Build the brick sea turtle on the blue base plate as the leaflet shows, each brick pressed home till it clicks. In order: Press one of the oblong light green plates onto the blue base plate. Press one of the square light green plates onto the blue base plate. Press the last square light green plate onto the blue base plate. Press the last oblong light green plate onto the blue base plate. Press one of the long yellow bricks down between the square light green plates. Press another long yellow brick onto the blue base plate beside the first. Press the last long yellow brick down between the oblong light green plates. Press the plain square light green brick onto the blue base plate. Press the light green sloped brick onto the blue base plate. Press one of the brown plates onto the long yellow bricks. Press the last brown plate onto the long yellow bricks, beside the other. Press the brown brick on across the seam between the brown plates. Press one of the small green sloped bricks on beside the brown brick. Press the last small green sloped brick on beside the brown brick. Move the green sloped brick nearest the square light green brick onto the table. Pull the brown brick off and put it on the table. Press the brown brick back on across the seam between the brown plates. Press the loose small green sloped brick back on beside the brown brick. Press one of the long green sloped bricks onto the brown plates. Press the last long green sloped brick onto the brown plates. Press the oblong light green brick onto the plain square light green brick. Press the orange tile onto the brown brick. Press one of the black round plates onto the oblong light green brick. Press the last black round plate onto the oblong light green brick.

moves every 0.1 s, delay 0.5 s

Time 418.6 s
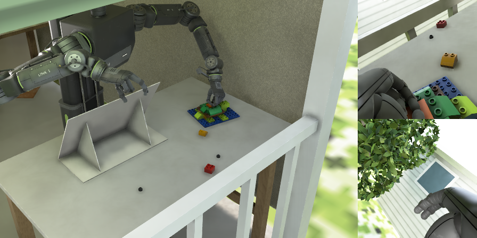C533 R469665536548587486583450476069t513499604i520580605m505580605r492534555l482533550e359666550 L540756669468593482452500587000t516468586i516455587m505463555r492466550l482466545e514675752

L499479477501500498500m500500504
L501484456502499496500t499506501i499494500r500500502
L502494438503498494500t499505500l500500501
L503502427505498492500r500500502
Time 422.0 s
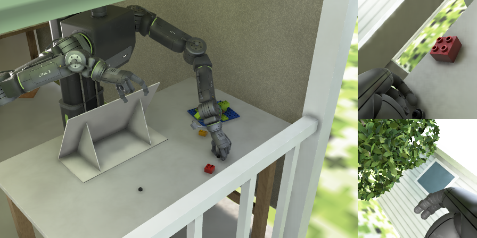C533 R469665535548587486583450476069t513499604i520580605m505580605r492534555l482533550e359667550 L544769589500600500445500583009t514476591i515445591m505463562r492466555l482467550e520689675

Lt500497498i501504498m500500497r500500497l500500498
hold
Lt500497499l501500498
Lt500498499m500500497r499500498l501500498
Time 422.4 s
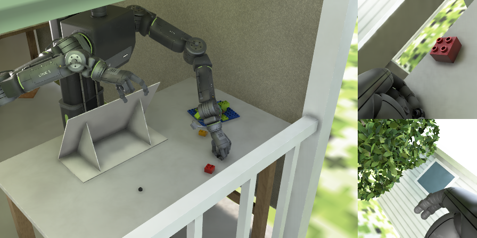C533 R469665535548587486583450476069t513499604i520580605m505580605r492534555l482533550e359667550 L544769589500600500445500583006t515475591i515449592m505463562r492466555l482467550e520689675

hold
Li500502499
L499497502
L499483503
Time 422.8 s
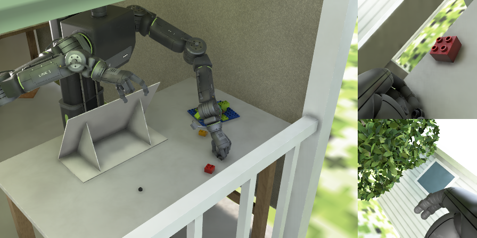C533 R469665535548587486583450476069t513499604i520580605m505580605r492534555l482533550e359667550 L544769589500600500445500583005t515474590i515450591m505463559r492466552l482467548e520689675

L500467507
L503459524e520472530
L506460545e523471549
L508471563e521475563
L508481572t501497499i501504499r500499499e515481568
